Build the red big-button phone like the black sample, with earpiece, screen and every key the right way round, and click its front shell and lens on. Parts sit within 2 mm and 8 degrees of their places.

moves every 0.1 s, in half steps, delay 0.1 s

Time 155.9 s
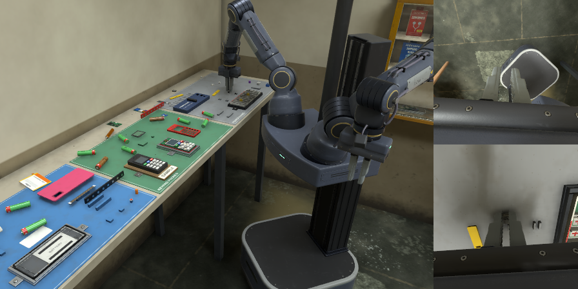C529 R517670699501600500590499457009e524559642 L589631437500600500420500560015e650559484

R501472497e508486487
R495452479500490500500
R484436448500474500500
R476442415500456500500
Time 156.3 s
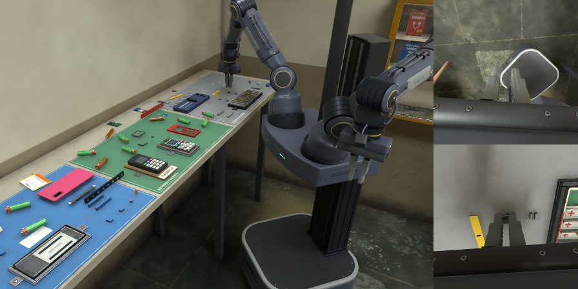C529 R516663697500600501592500461008e527556639 L589631437500600500420500560015e650559484

R470462389500440500500
R466484376499432498500
R463494372499430498500
R463498375497430499500
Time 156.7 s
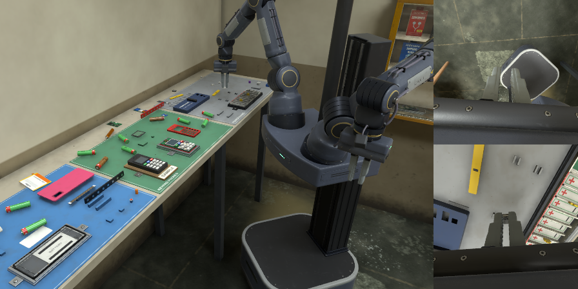C529 R509656673500600501600500505008e544544630 L589631437500600500420500560015e650559484

R464500377498430501500
R463500375500430500500
R464498374500430500500
R463498372499430498500
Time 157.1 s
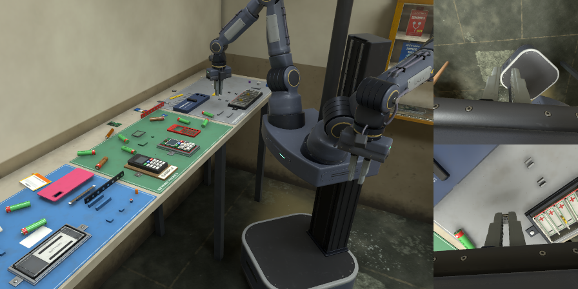C529 R501656646500600501584500554008e553542630 L589631437500600500420500560015e650559484

R463500375497432499500
R463500375498432501500
R464500374498430501500
R466498376498432501500
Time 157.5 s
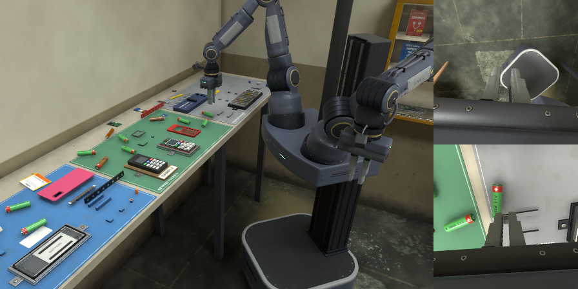C529 R493656620500600501547499588008e548541623 L589631437500600500420500560015e650559484

R462498373497430499500
R463500375499430498500
R464500377500430500500
R464500374498430501500
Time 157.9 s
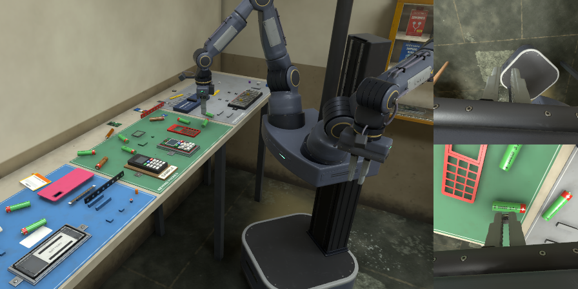C529 R485656593500600501498499600008e540543611 L589631437500600500420500560015e650559484

R463500375498430501500
R463500380498432501500
R464502377497432499500
R467510385499430498500e457538437
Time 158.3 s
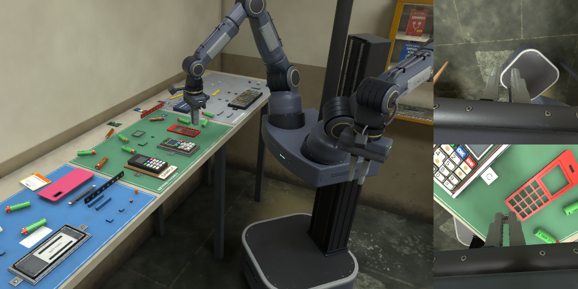C529 R477656566500600501448499586008e531547599 L589631437500600500420500560015e650559484

R470520399500430500500
R479526427498440501500
R490528464498458501500
R497522492498474501500
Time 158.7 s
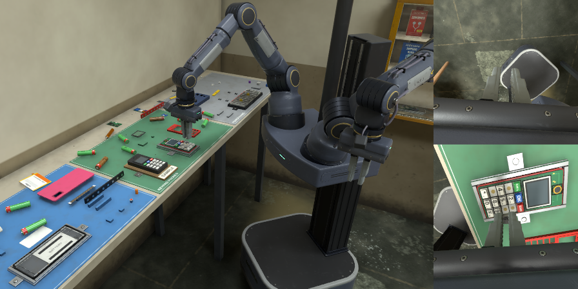C529 R472661546501600501415500553008e521556587 L589631436500600500420500560015e650559484

R498510501
hold
hold
hold
hold
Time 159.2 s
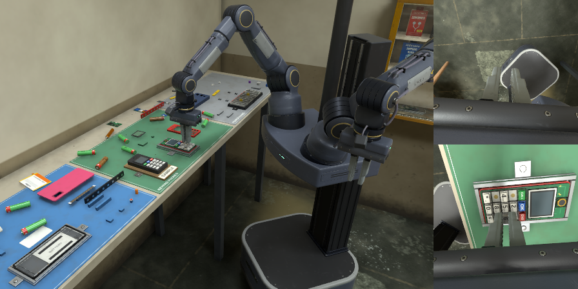C529 R471663546500600500411500546008e519557586 L589631437500600500420500560015e650559484

hold
R502498506
hold
hold
hold
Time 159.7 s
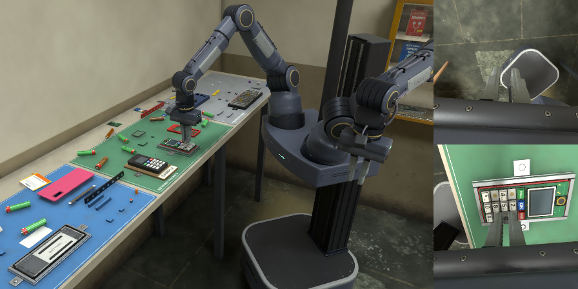C529 R471663546500600500412500547008e519557586 L589631437500600500420500560015e650559484

R502502503
R504506502
R504508502
R502506503
R502504503
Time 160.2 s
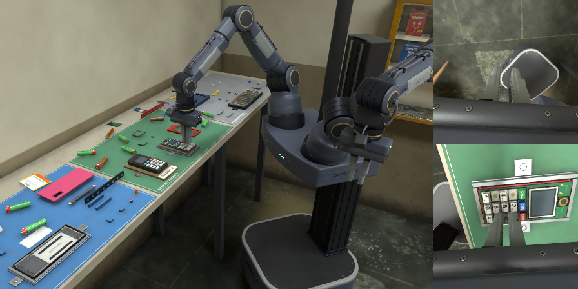C529 R471664546500600500412500547008e519558586 L589631437500600500420500560015e650559484

R501500502500498500500
hold
hold
R502500503500500500515
hold
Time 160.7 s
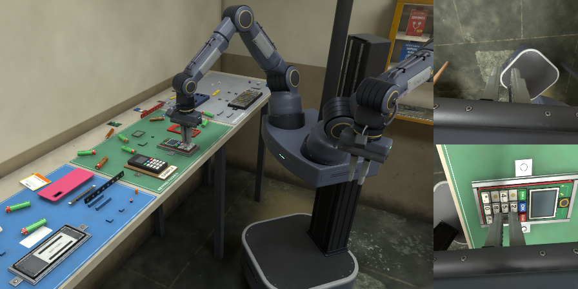C529 R471665546500600500411500546008e519558586 L589631437500600500420500560015e650559484

hold
hold
R499496503
R502480506
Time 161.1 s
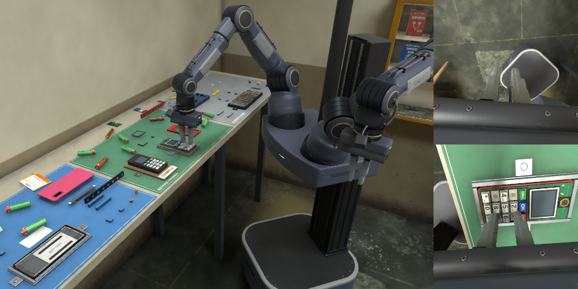C529 R472665546500600500411500546023e519558586 L589631437500600500420500560015e650559484

R503464515498502501500
R509460552498506501500
R516462594500512500500
R521476619500518500500
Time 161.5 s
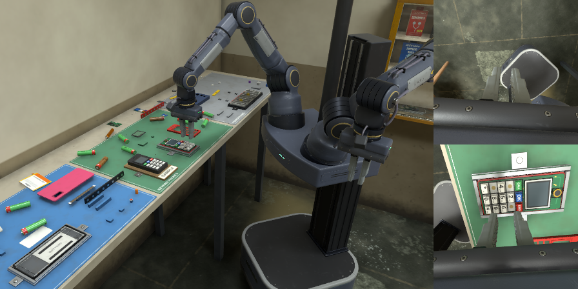C529 R472659551500600500412500548023e522554591 L589631436500600500420500560015e650559484

R524488627500524500500
R525496631500526500500
R523498632500524500500
R523500629502524499500
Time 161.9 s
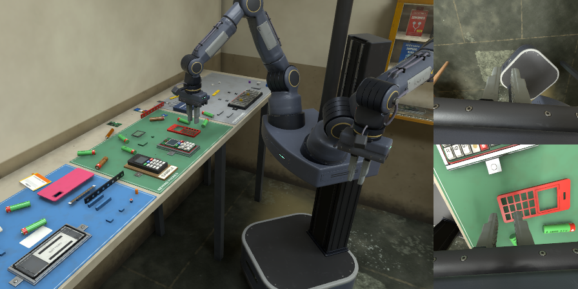C529 R477656577499600500421500561023e530547607 L589631437500600500420500560015e650559484

R522500628502524499500
R522500628500524500500
R522498628500524500500
R523498632502526499500
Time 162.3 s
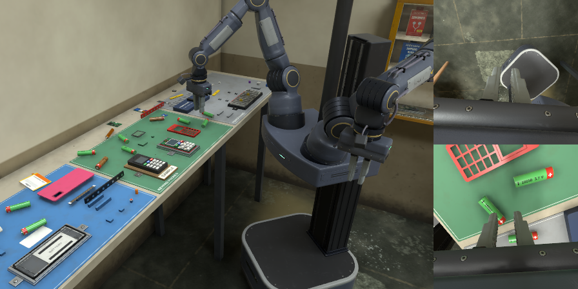C529 R482656604500600500433500574023e538545620 L589631437500600500420500560015e650559484

R523500632502526499500
R523500632500524500500
R522500631500524500500
R521498626500524500500
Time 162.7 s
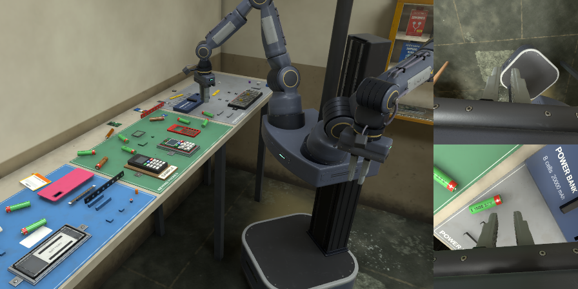C529 R487656633500600500448500585023e544544629 L589631437500600500420500560015e650559484

R523500629502526499500
R523500632502526499500
R523500629500524500500
R522498631501524502500
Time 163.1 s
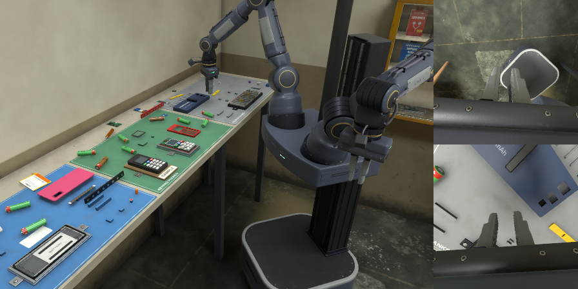C529 R491656660500600499465501594023e543546633 L589631437500600500420500560015e650559484

R523500632503526501500e459524521
R522500631502526499500e450532527
R522500628500524500500e453540537
R523500629501524502500
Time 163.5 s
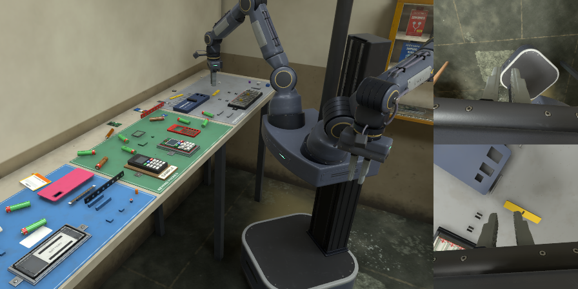C529 R496656687500600500482500598023e535551638 L589631437500600500420500560015e650559484

R522500628501524502500
R523504629502526499500
R522512628502524499500
R519530608500520500500
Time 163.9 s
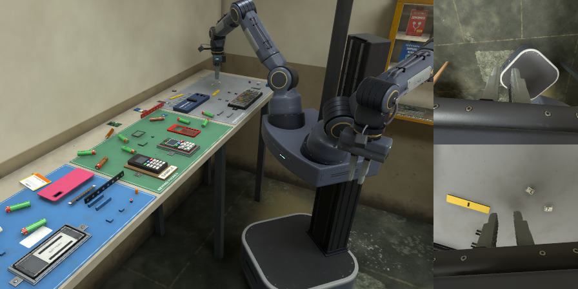C529 R501656715500600500501500600023e527563650 L589631437500600500420500560015e650559484

R515542582501514502500
R507542546501508502500
R502532518
R501518502
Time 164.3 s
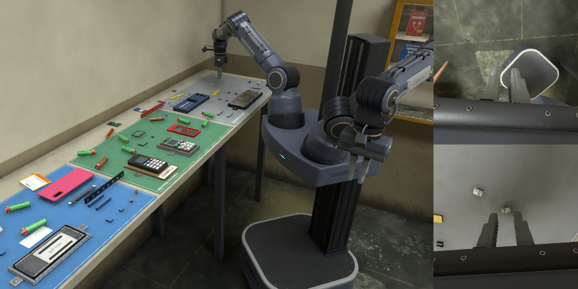C529 R504664733500600499512501599023e524577663 L589631437500600500420500560015e650559484

hold
hold
hold
hold
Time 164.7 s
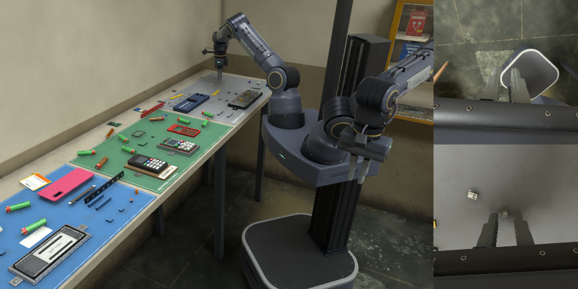C529 R504667733500600500512500599023e523579664 L589631437500600500420500560015e650559484

hold
R501498497
R499498496
hold
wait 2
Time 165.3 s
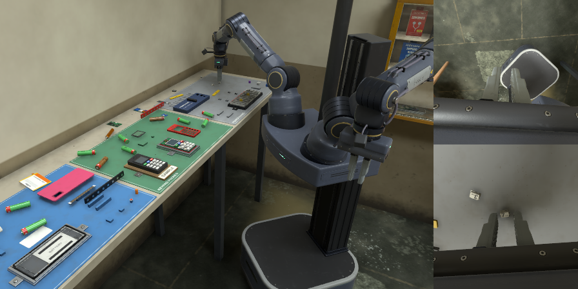C529 R504666733500600500512500599023e523578663 L589631437500600500420500560015e650559484

R502506496500492500500
R502514496500486500500
R501516497
R502512499
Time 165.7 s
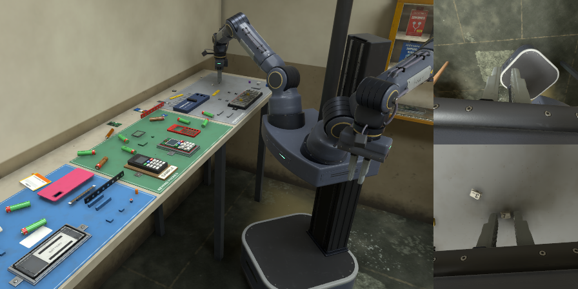C529 R504668733500600500506500600023e523578664 L589631437500600500420500560015e650559484

R502506499
hold
R499498498
hold
hold
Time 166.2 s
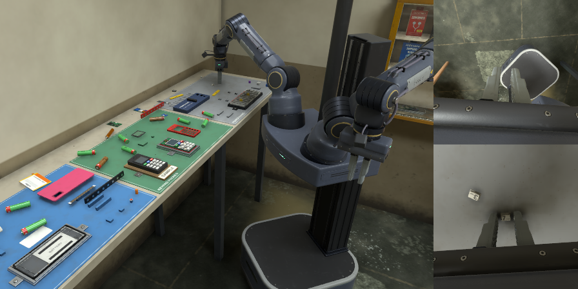C529 R504670732500600500506500600023e523579664 L589631437500600500420500560015e650559484

hold
R502498499500500500489
hold
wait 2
R502488499500500500497
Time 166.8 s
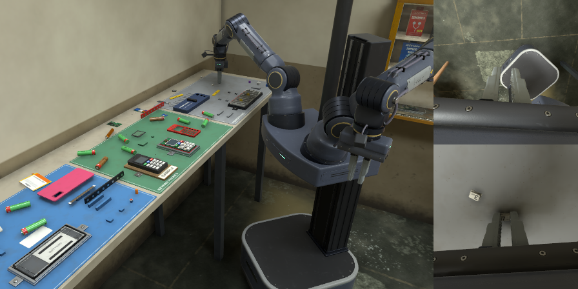C529 R504670732500600500506500600013e523579664 L589631437500600500420500560015e650559484

R501470497
R496450476
R490436439500502500496
R485442404500506500508
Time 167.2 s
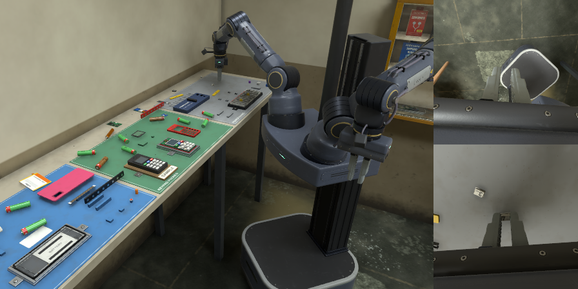C529 R504664731500600500505500600013e524575661 L589631437500600500420500560015e650559484

R481462377500508500500
R479486367500508500500e522430419
R479496367500508500500
R479498364499510498500
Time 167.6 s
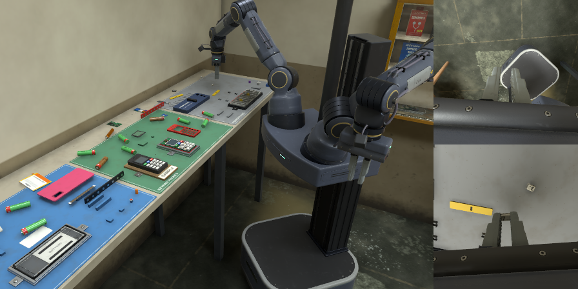C529 R500656707499600500510500599013e528558645 L589631437500600500420500560015e650559484

R480498365499510498500
R478500365499508498500
R476500363500508500500
R478498365498508501500
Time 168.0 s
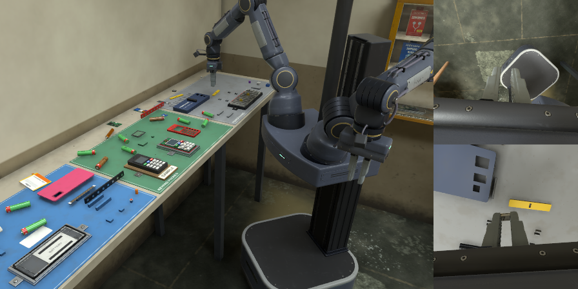C529 R495656678500600501517499599013e537548634 L589631437500600500420500560015e650559484

R478498365498510501500
R478500365499510498500
R478500365499510498500
R479500367498510501500
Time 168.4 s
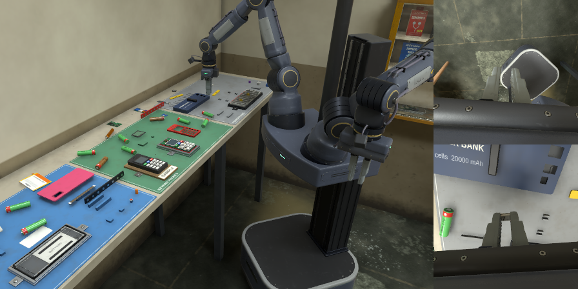C529 R490656649500600501523499597013e543544628 L589631437500600500420500560015e650559484

R479498367498508501500e491494455
R478498365498508501500
R478500365500510500500
R479500367500510500500
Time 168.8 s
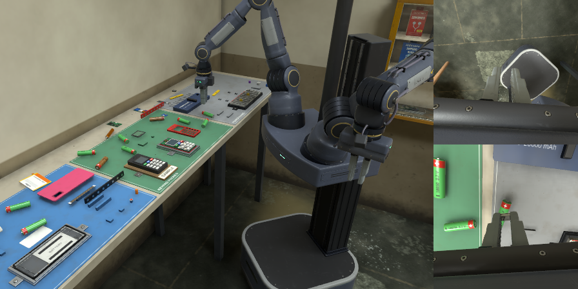C529 R485656621500600501529500596013e541543618 L589631437500600500420500560015e650559484

R479498367497508499500
R478498365497508499500
R477500368498510501500
R478500365498510501500
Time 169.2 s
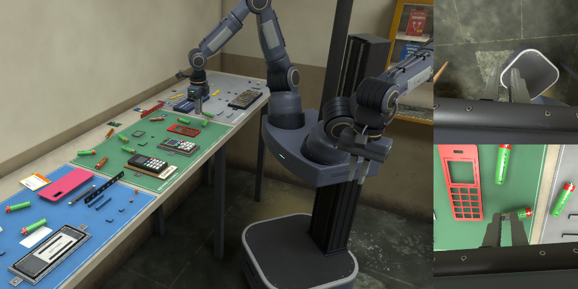C529 R480656592500600500536499593013e536544604 L589631437500600500420500560015e650559484

R479500367498508501500
R479500371500508500500
R478502369500508500500
R480508375498508501500
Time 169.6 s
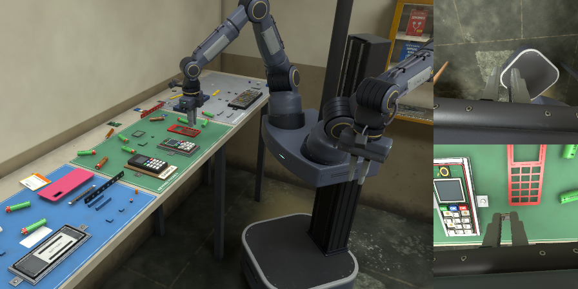C529 R475656563500600501542499591013e532549586 L589631437500600500420500560015e650559484

R482518389498506501500
R486526420498504501500
R493530458
R498524489
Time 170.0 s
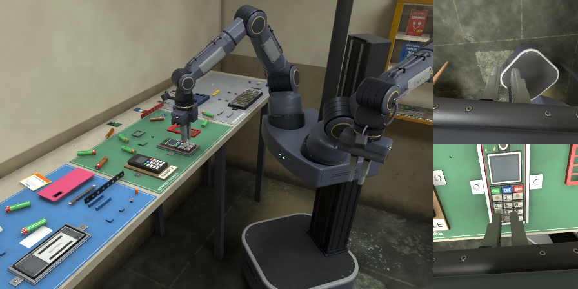C529 R471660539500600501546499589013e528558571 L589631436500600500420500560015e650559484

hold
hold
R501498502
hold
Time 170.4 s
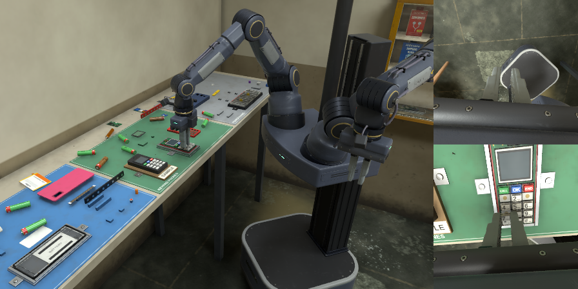C529 R471663538500600500547500589013e527560569 L589631437500600500420500560015e650559484

hold
hold
R502498506
hold
R502498506
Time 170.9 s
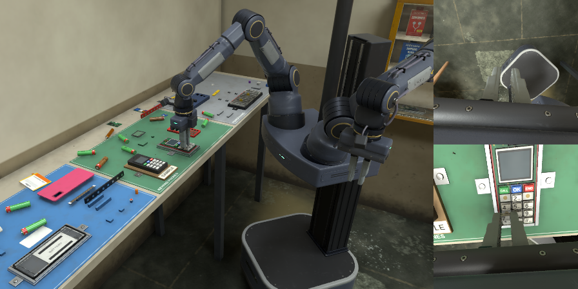C529 R471663538500600500546500589013e527560569 L589631436500600500420500560015e650559484

hold
hold
R501502502
R501506502500498500500
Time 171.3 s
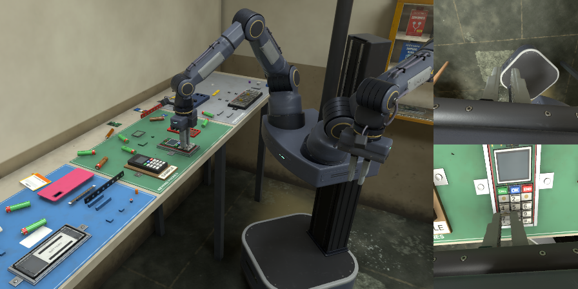C529 R471663538500600500546500589013e527560569 L589631437500600500420500560015e650559484

R501508502
R501506502
hold
R502500503
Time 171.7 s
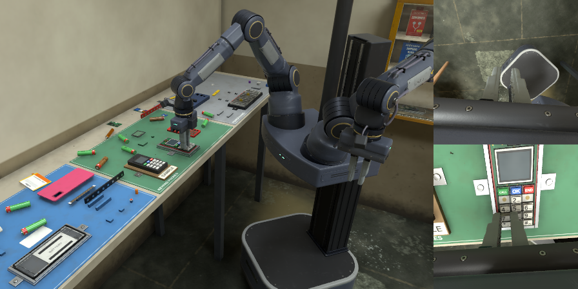C529 R471665538500600500546500589013e526561569 L589631437500600500420500560015e650559484

Re504500495
hold
hold
R499500503500500500510
